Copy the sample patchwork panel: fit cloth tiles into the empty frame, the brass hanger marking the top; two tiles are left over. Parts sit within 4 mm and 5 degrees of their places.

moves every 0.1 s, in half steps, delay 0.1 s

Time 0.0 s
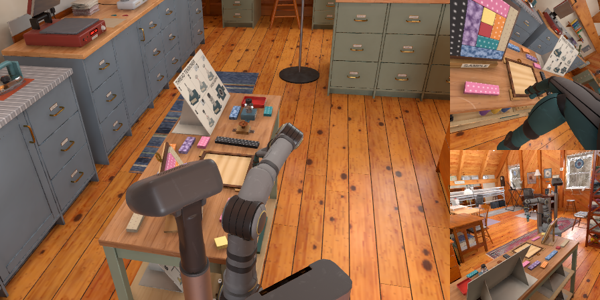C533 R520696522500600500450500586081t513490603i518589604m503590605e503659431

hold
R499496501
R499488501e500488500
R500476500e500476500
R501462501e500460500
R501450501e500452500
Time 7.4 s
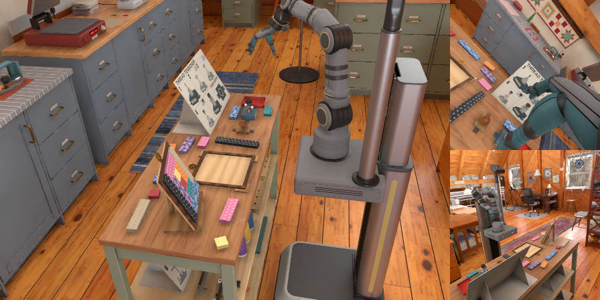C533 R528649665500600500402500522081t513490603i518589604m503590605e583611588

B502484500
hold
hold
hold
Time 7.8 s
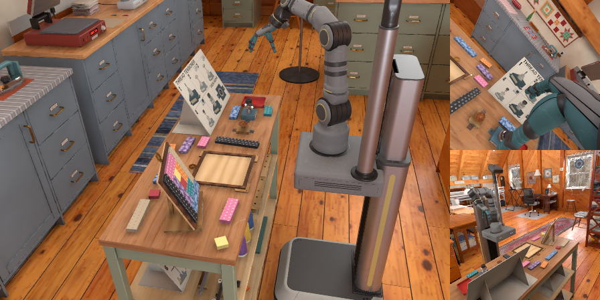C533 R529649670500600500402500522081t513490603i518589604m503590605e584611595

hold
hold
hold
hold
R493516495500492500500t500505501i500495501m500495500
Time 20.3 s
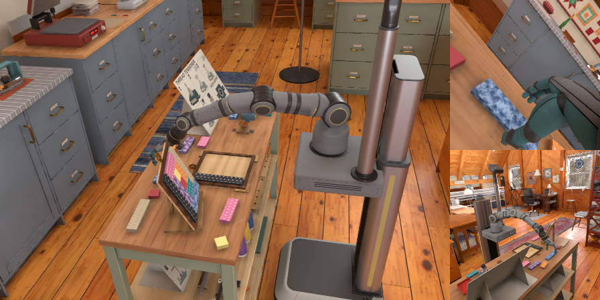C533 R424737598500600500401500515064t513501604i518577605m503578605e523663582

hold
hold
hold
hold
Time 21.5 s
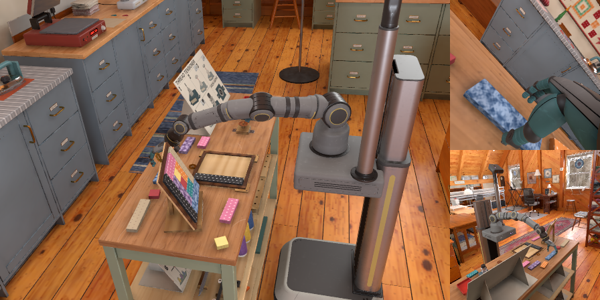C533 R422738599500600500402500520064t513501604i518577605m503578605e522668582

R500512500499502501500t500503500i500496500m500497500
R501526499t500506500i500494500m500495500
R503534500i500494500m500495500
R501530501t500505500i500494500m500495500
R501520501t500505500i500494500m500495500
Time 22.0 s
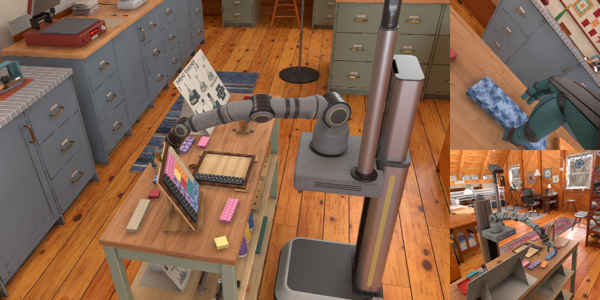C533 R423742599500600500402500521055t513506604i518572605m503574605e522670582

R500512500t500505500i500494500m500495500
Rt500505500i500495500m500495500
Rt500504500i500495500m500495500
Rt499504500i500496500m500495500
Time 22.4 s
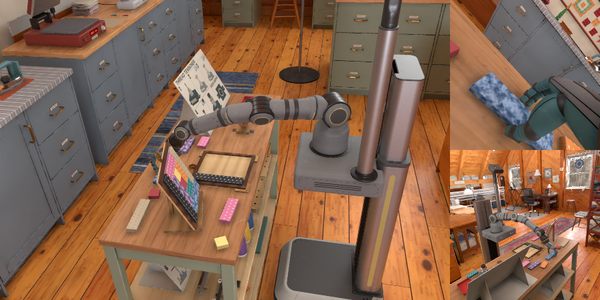C533 R422745599500600500402500521043t513511604i518565605m503568605e522672583

Rt499504500i500496500m500495500
Rt500499500i500501500m500495500
Rm500495500
Rt500503500i499498500m500499500
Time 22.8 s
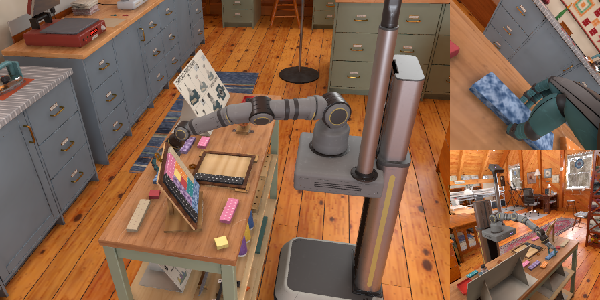C533 R422745599500600500402500521037t513513605i518562605m503563606e522672583

Rt500511499i499494499m500499499
Rt501516498i499491499m500498499
Rt501515497m500496498
Rt501515497i500490498m500494498
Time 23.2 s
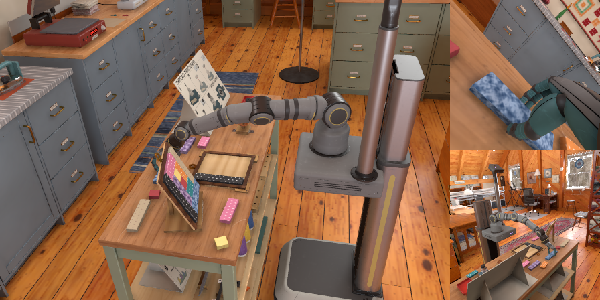C533 R422745599500600500402500521035t513514605i517562605m503562605e522672583

hold
R500490503m500494499
R501472501
R508444503
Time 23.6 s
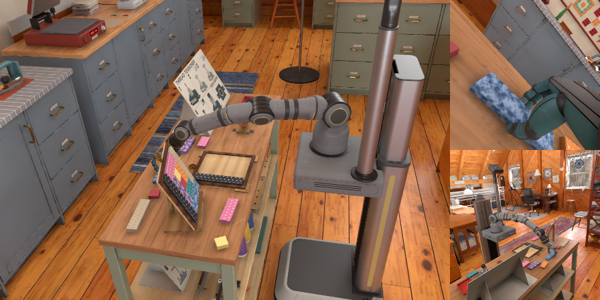C533 R422744599500600500402500521035t513514604i518561605m503562605e522672583

R524418502
R552414503
R589432502e549364468
R620458503
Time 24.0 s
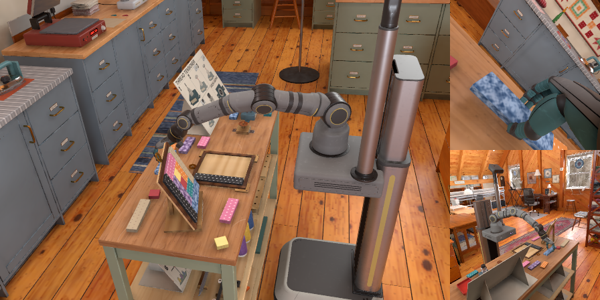C533 R427732599499600500402499521035t513514604i518561605m503562605e524659580

R637480504
R629494503500494497500
R600500502500480497500
R569502501501466499500
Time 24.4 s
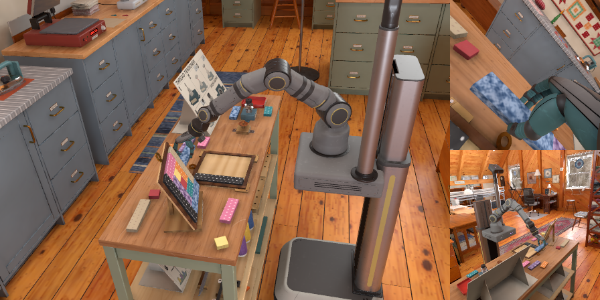C533 R448728599499600500402499519035t513514604i518561605m503562605e535637580

R547500503500456500500
R534498504500452500500
R528496504500452500500
R527496502499450501500
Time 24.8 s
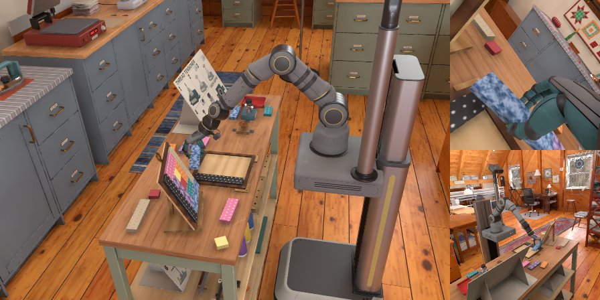C533 R457729599499600500400499495035t513514604i518561605m503562605e541630595

R530496503499452501500
R530498503499452501500
R530498503499452501500
R530500503499452501500
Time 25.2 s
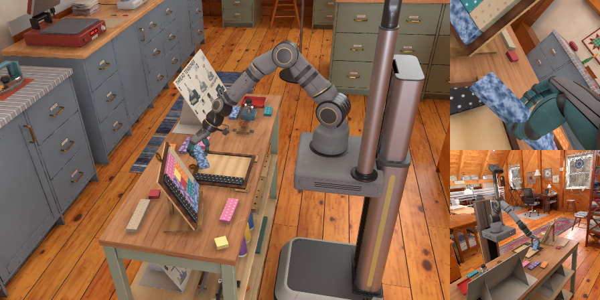C533 R462728599499600500406499467035t513514604i518561605m503562605e545630608

R528500504499452501500
R530498503499452501500t500514497
R530500503499452501500
R530500503500452500500
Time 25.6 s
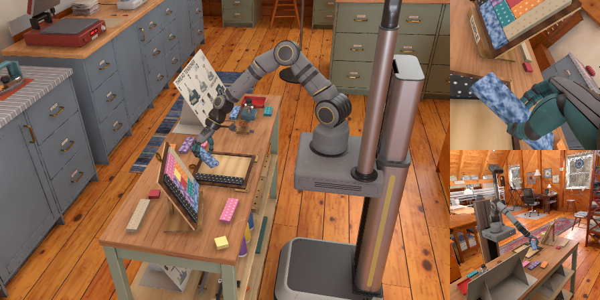C533 R467728599498600499419498442035t513514604i518561605m503562605e548632616

R530500503499452499500
R528500501499452499500
R530498503497452500500
R528500501499452501500
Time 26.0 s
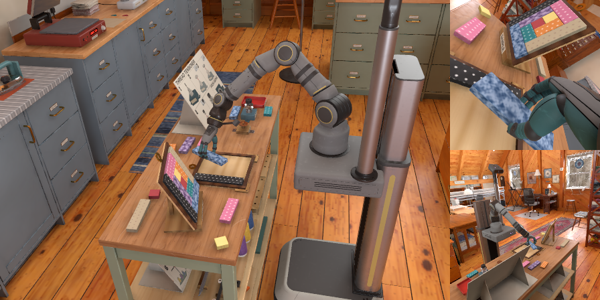C533 R472728600498600498439498421035t512514604i518561605m503562605e548634620

R531500501500452500500
R528500501500452500500
R531500501499452499500
R528498501499452499500
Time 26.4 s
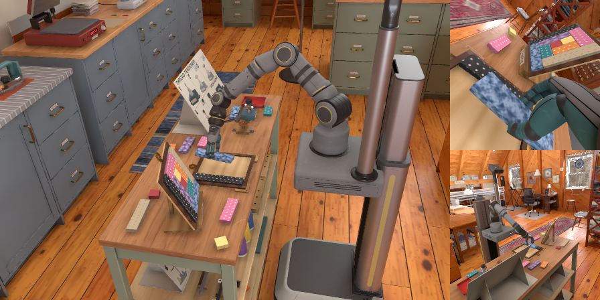C533 R477729600498600497463497407035t512514604i518561605m503562605e548637622

R530498503499452499500e489512500
R528498501500452500500e487510498
R528500501500452500500e489510497
R528500501500452500500
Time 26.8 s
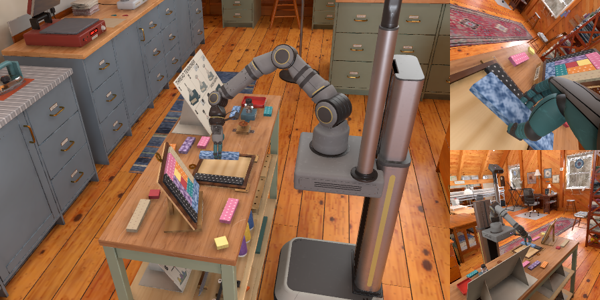C533 R482728600499600497491496400035t512514604i518561605m503562605e546639623

R531500501499452499500
R531500501499452499500
R528502501499452499500
R528502501499452499500
